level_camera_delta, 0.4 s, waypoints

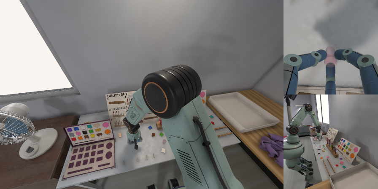R -51 695 286, 0 100 0, -96 0 28, 18, tips 0 -17 146, 14 8 146, -16 9 146. Base. Camera 730, 0 67 75, 100 0 0

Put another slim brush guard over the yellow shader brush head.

R575429516499501500485t500507497i491494495m508495496
